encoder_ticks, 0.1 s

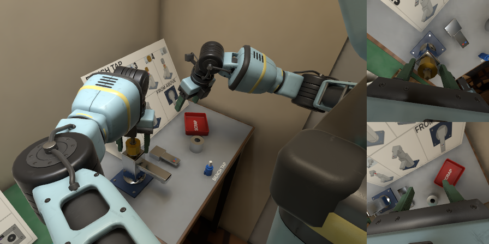R joints 61 38 -52 91 -131 88 40, 558 -266 156, 34 0 -94, -3 -100 -1, 72. L joints 85 1 -87 58 78 -86 -167, 518 -13 135, 0 1 -100, -70 -71 0, 62. Torso joints 519. Base. Camera 79 288 654, 52 -59 -62, -70 -71 9
2747,2482,1461,3082,561,3049,2506,72,3014,2058,1055,2707,2940,1066,143,62,519,0,0,2048

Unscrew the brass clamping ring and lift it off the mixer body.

2746,2483,1461,3083,560,3048,2507,72,3014,2058,1055,2707,2940,1066,143,22,519,0,0,2048
